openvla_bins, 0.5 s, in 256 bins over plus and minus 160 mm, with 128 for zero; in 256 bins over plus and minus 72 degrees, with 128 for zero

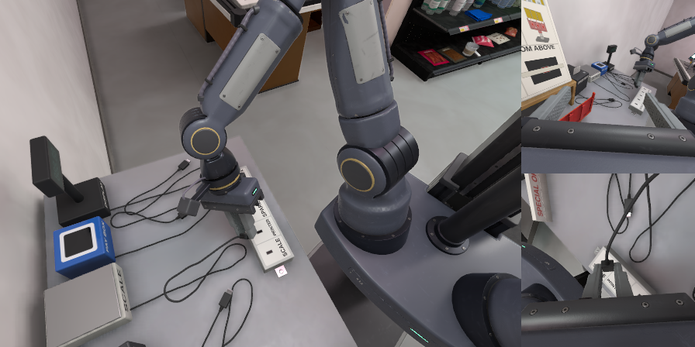R -30 114 554, 28 80 53, -87 -2 49, 17. L 169 345 218, -79 -43 44, 58 -74 34, 110. Base. Camera 649, 5 -57 -82

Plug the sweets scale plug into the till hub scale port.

152 136 135 106 100 116 1 128 128 128 128 128 128 255 128 128 128
